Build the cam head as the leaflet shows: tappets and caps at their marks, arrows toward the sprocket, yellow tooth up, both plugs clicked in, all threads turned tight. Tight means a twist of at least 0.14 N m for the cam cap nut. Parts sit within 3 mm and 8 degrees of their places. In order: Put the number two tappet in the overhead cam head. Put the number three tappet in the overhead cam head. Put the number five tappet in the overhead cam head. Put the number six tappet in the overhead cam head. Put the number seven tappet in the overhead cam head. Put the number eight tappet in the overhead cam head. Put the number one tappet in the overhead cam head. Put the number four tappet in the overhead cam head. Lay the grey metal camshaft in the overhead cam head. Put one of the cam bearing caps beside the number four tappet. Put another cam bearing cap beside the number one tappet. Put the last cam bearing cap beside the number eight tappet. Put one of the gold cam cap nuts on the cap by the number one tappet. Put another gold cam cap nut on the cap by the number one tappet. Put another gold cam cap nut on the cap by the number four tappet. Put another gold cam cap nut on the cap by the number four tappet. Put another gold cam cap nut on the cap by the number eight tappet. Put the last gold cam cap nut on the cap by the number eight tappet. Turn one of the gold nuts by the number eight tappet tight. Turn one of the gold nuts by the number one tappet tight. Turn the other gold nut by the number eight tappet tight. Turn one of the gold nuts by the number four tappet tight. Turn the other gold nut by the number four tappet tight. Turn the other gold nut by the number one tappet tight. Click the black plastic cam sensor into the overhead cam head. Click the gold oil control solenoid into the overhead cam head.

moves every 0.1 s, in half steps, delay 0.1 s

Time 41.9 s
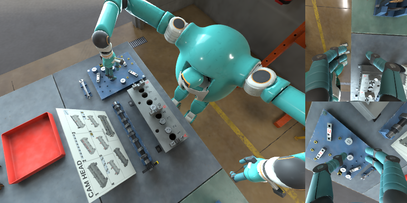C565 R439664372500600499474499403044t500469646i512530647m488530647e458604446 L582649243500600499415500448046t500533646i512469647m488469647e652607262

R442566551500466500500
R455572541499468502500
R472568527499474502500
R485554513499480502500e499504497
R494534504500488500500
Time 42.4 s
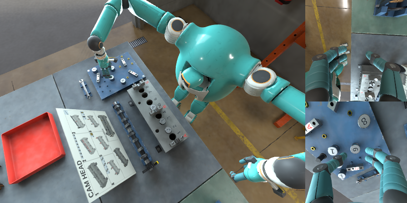C565 R425682385500600499503499400044t500469646i512530647m488530647e459608450 L582649243500600499415500448046t500533646i512469647m488469647e652607262

R498514499500494500500
R502506501
hold
hold
R500500500
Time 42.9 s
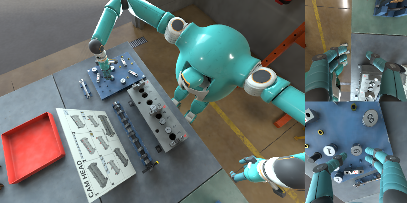C565 R424686385500600499510499400044t500469646i512530647m488530647e458608449 L582649243500600499415500448046t500533646i512469647m488469647e652607262

R500506500
R500518500
R498526499
R498528499
R500524500
R500518500
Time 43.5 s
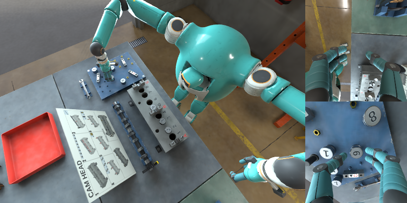C565 R424691385500600499510499400044t500469646i512530647m488530647e457609448 L582649243500600499415500448046t500533646i512469647m488469647e652607262

R500512500
R500506500
hold
hold
Rt500505500i500496500m500495500
Ri500495500m500494500
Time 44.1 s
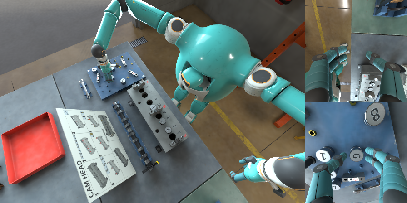C565 R424694385500600499510499400044t500469646i512530647m488530647e457610448 L582649243500600499415500448046t500533646i512469647m488469647e652607262

Rt500506500i500495500m500494500
Rt500506500i500495500m500494500
Rt500506500i500495500m500494500
Rt500501500i500495500m500494500
Rt500502499i500499500m500498499
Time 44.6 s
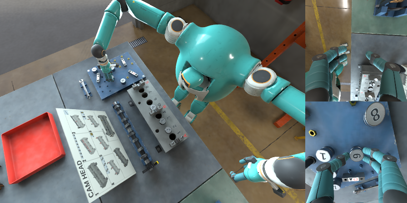C565 R424694385500600499510499400029t500477646i512523647m488523647e457610448 L582649243500600499415500448046t500533646i512469647m488469647e652607262

Rt500507498i500497499m500495498
Rt500513496i500494498m500492497
Rt500516495i500491497m500489497
R500496500t500514495i500491497m500489496
R500484500502504501500i500490497m500488496
R503466497500508500500
R510442492500514500500
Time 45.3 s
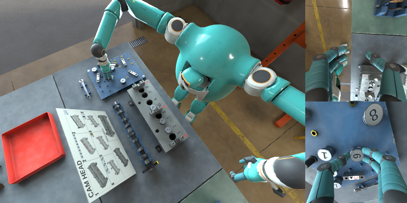C565 R424692385500600500507500400027t500478645i512522646m488522647e457610448 L582649243500600499415500448046t500533646i512469647m488469647e652607262

R517420486500522500500
R529408474500528500500
R545410463500532500500
R554420454500532500500
R561428447500530500500
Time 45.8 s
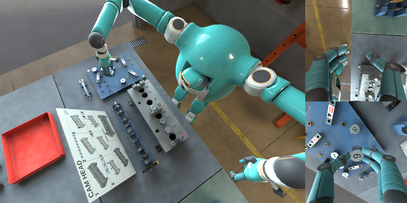C565 R433669378499600499483499401026t500478645i512522646m488522647e459605449 L582649243500600499415500448046t500533646i512469647m488469647e652607262

R568436441501530498500e489484462
R574444439501532498500e484480453
R574452437500532500500e483480446
R577460436500532500500e485480441
R581468433501532498500
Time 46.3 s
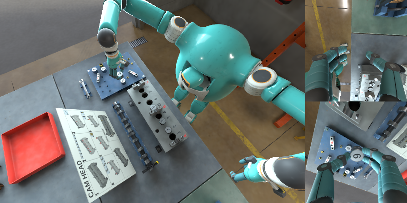C565 R452654362499600499455499410026t500478645i512522646m488522647e456601439 L582649243500600499415500448046t500533646i512469647m488469647e652607262

R581470431500532500500
R584484430500530500500
R584492430498530499500
R583506432498532499500e503480411
R581520433500532500500e506484408
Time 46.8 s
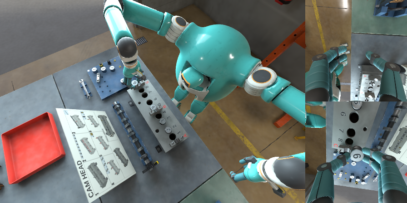C565 R476649343499600499431499427026t500478645i512522646m488522647e453596417 L582649243500600499415500448046t500533646i512469647m488469647e652607262

R571540440500530500500e506498415
R560556450498530499500e507508426
R538568469498526499500e502518448
R520566485498520499500e498522471
R509550495499512497500
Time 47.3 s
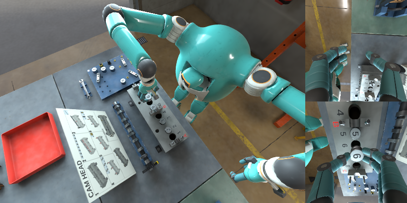C565 R491663330499600500415499448026t500478645i512522646m488522647e454596395 L582649243500600499415500448046t500533646i512469647m488469647e652607262

R501522498498504499500
R499512502
hold
hold
R500508500
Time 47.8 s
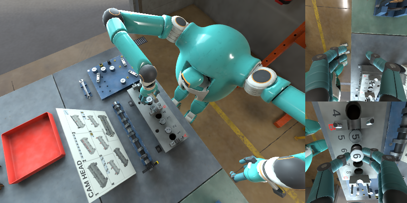C565 R492668330500600499413500451026t500478645i512522646m488522647e454599393 L582649243500600499415500448046t500533646i512469647m488469647e652607262

R501518498
R501520498
R498518499
R499516502
R500516500
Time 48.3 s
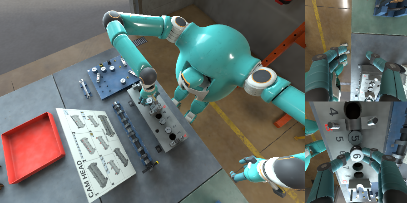C565 R492673329500600499413500451026t500478645i512522646m488522647e453601393 L582649243500600499415500448046t500533646i512469647m488469647e652607262

R500512500
hold
hold
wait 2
Rt500510497i500493498m500491498
Rt500503499i500497499m500497499
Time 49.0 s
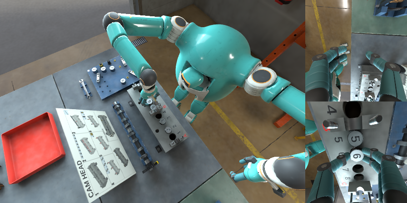C565 R492675329500600499413500451026t500478645i512522646m488522647e453602392 L582649243500600499415500448046t500533646i512469647m488469647e652607262

Rt500499500i500501500m500501500
Rt500498500i500502500m500502500
Rt500497500i500503500m500503500
Rt500496500i500504500m500504500
Rt500493500i500506500m500506500
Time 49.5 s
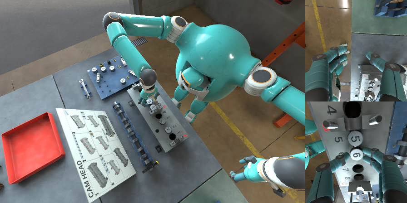C565 R492674329500600499413500451033t500475646i512524646m488525647e453602392 L582649243500600499415500448046t500533646i512469647m488469647e652607262

hold
hold
hold
R500498500
R500484500
R497466501
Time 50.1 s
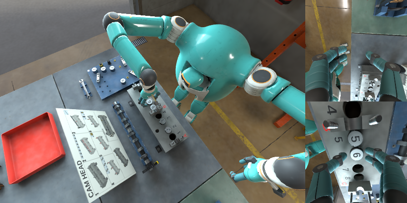C565 R492674329500600499413500451044t500469646i512530647m488530647e453602392 L582649243500600499415500448046t500533646i512469647m488469647e652607262

R490446507
R481434513500502500500
R457438531500504500500
R437450548
R422464557500502500500e495494588
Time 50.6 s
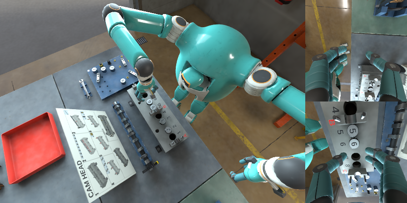C565 R487660333500600499412499452044t500469646i512530647m488530647e453597401 L582649243500600499415500448046t500533646i512469647m488469647e652607262

R416478561500504500500e501498586
R414488564502504501500e503506587
R413494566502504501500e506510584
R411502565e509512577
R412506563500502500500
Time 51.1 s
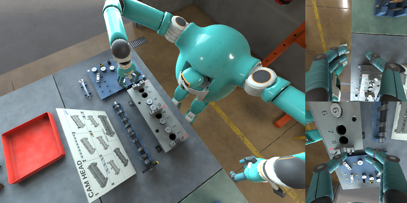C565 R464654350500600499411499455044t500469646i512530647m488530647e453597425 L582649243500600499415500448046t500533646i512469647m488469647e652607262

R412508563500504500500
R414514564
R414516564502502501500
R412518563502504501500
R415522562
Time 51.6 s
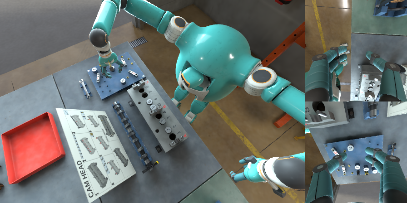C565 R439657368500600499410500457044t500469646i512530647m488530647e457601441 L582649243500600499415500448046t500533646i512469647m488469647e652607262

R415524562499504502500
R415528562
R416532561499502502500
R418538560502504501500
R418542560502504501500e495510491
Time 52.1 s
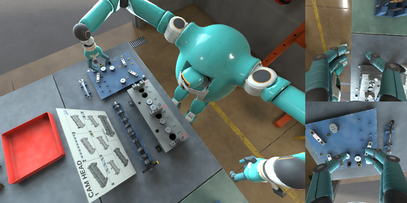C565 R415664385500600499408500460044t500469646i512530647m488530647e458605447 L582649243500600499415500448046t500533646i512469647m488469647e652607262

R422548557499504502500e492510490
R429554551e489516486
R444564543501502503500
R460562530501502503500
R477546516
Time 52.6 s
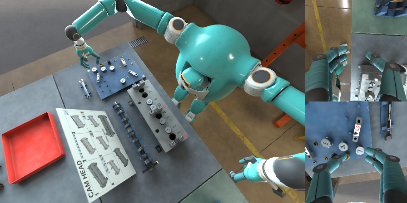C565 R395679400500600499407500463044t500469646i512530647m488530647e455609443 L582649243500600499415500448046t500533646i512469647m488469647e651607262

R493528506
R500512500
hold
hold
R500500500
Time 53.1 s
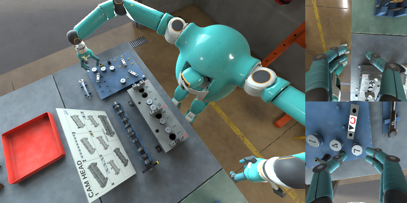C565 R392686402499600499407499463044t500469646i512530647m488530647e454612442 L582649243500600499415500448046t500533646i512469647m488469647e652607262

R500502500
R498512499
R498522499
R497528501
R498528499
R500524500
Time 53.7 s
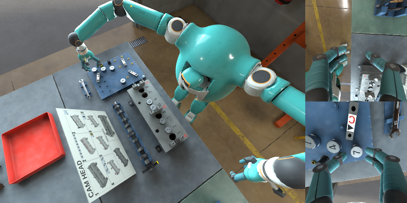C565 R392690402499600499407499463044t500469646i512530647m488530647e453613441 L582649243500600499415500448046t500533646i512469647m488469647e652607262

R500518500
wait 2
R500500500
hold
Rt500505499i500496500m500495499
Ri500495500m500494499
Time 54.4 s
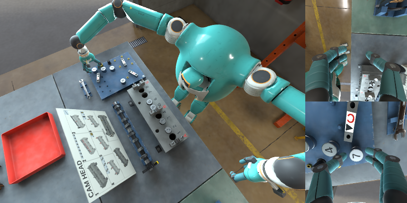C565 R392694402499600499407499463044t500469646i512530647m488530647e453614441 L582649243500600499415500448046t500533646i512469647m488469647e652607262

Rt500505500i500495500m500494500
Rt500504500i500495500m500495500
Rt500504500i500495500m500495500
Rt500505500i500495500m500495500
Rt500499500i500495500m500498500
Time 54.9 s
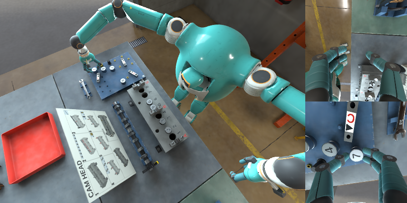C565 R392694402499600499407499463031t500475645i512523647m488523647e453614441 L582649243500600499415500448046t500533646i512469647m488469647e652607262

Rt500504499i500497499m500497499
Rt500509497i500494498m500493498
Rt500510497i500495498
R500498500
R500484500t500509497i500494498m500493498
R503468499
R512456492499488497500
